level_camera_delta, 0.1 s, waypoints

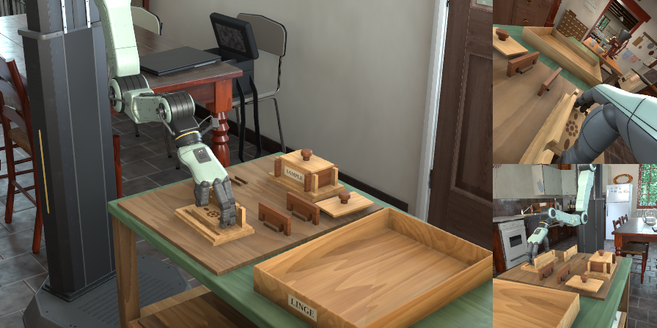R -81 862 1726, 1 100 -1, 55 -2 -84, 108, tips 19 -7 149, 31 121 150, 8 120 150, -14 51 67. Base. Camera 913, 0 39 92, 100 0 0

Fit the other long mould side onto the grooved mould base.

R500481502500500500506t500496500i500502500m500503500r500499503 B501500500
